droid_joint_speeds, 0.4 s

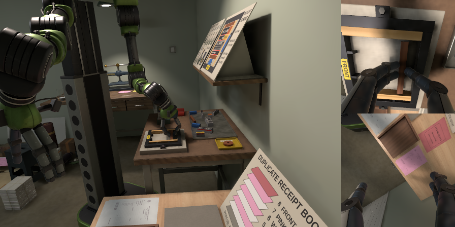R joints 42 64 23 -28 -116 -47, 529 -682 253, 0 0 -100, 100 0 0, 126, tips 0 -75 146, 12 74 147, -12 74 147. L joints -38 2 90 -36 -78 -110, 448 7 47, -3 0 -100, 88 48 -3, 9, tips 0 21 145, 12 -5 145, -12 -5 146. Torso joints 728. Base. Camera 1013 -891 473, -50 82 -29, 86 50 -7

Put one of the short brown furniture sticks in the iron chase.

[0.00, 0.00, -0.01, 0.00, 0.00, 0.00, 0.00, 0.000, 0.000, 0.000, 0.000, 0.000, 0.000, 0.000, 0.000, 0.000, 0.02, 0.01, -0.01, 0.00, 0.01, -0.02, 0.93, 0.000, 0.021, 0.005, 0.000, -0.020, 0.007, 0.000, -0.020, 0.008, 0.000, 0.000, 0.000, 0.000]
